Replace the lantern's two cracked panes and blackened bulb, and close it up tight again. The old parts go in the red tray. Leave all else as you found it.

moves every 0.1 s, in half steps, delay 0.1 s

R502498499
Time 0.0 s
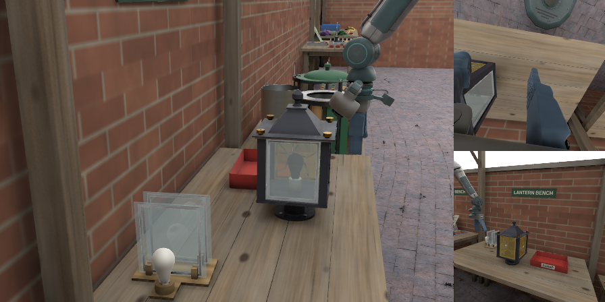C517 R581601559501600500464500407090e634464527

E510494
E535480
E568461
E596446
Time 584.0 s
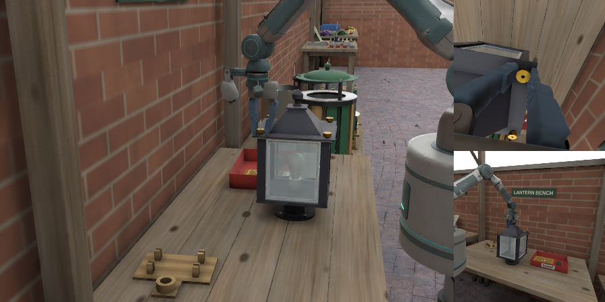C517 R521603617500600500414501552023e582477576

R510498503500626500500
R511498499500626500500
R513498497499622502500
R511498497499606502500
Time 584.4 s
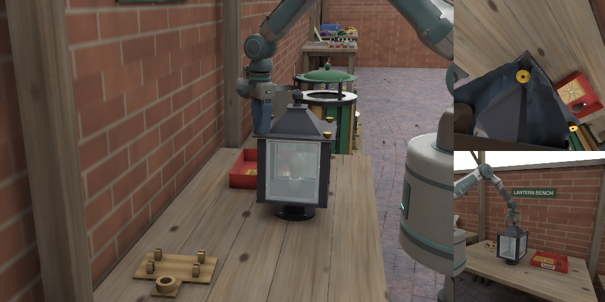C517 R523603618500600500484500599022e583476576

R508498494498584500510
R505498495498550498500
hold
hold
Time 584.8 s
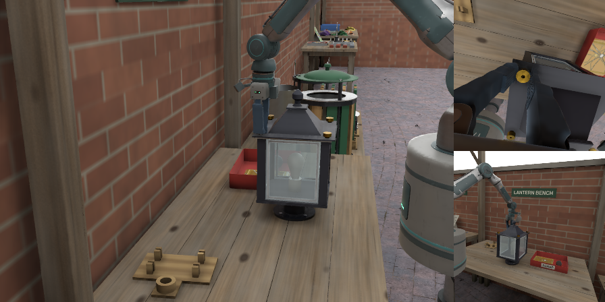C517 R524603618500600500532500595023e584476577

R501498496500494500500
R497498499500470500500
R494498502500442500500
R490498503500410500500
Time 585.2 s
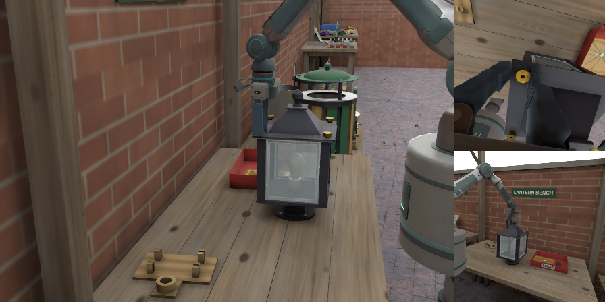C517 R524603618500600499521501598033e583476577

R490498500502388500500
R488496494502376500500
R488496489502374500500
R489496486500376500500
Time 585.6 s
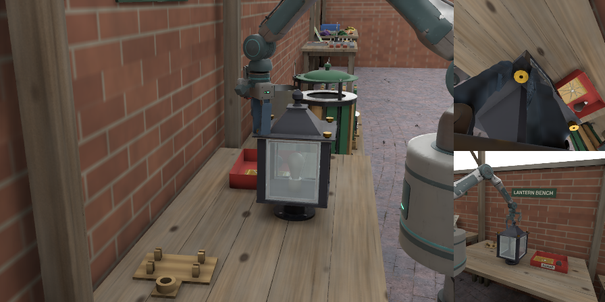C517 R521603618501600500446500584033e582477577

R492496484500376500500
R495498484500376500500
R498498483501376502500
R502498483500376500500
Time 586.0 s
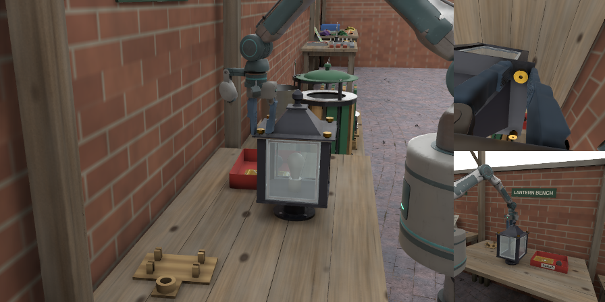C517 R519603616501600500403501524033e581477575

R505496482500376500500
R509496483500376500500
R511496485500376500500
R514498488500374500500
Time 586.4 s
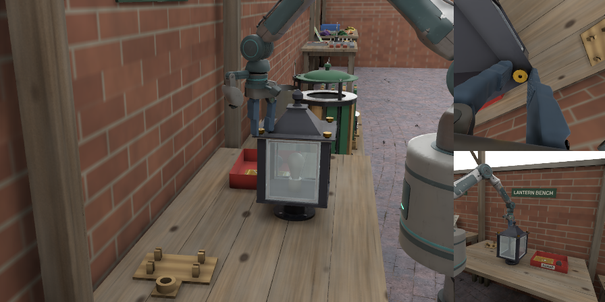C517 R520603612500600500426500433033e582475574

R516498491501374499500
R518496495502376499500
R518496497500376500500
R516498503500376500500
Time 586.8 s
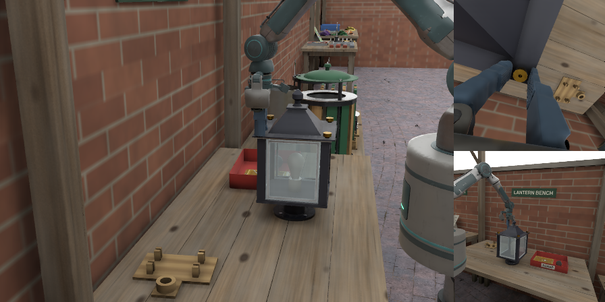C517 R523603611501600500493500400033e583474573

R516498504500376500500
R514498508502376501500
R512496510502376501500
R510496513501376499500
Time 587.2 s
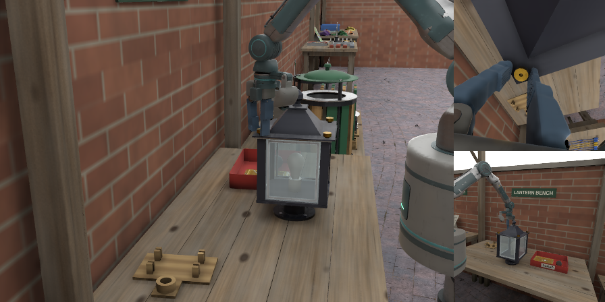C517 R526603612500600500572500430033e585473574

R506496513502374499500
R502498512502374499500
R499498512502378500500
R497498510502396500500
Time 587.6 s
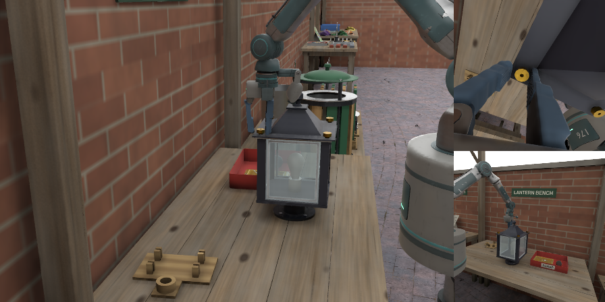C517 R527602615500600500599500511033e585474575

R494498504502418501487
R496498500500452500500
R497496498
hold
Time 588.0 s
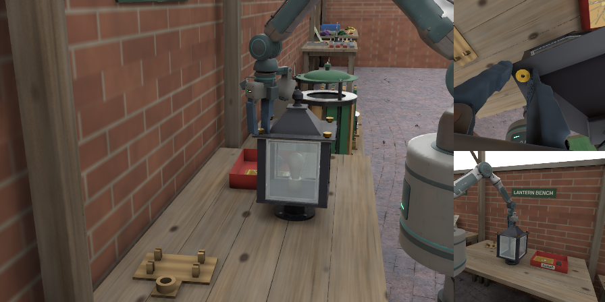C517 R526603617500600499576500565024e585475576

hold
hold
R501496496502500501496
hold
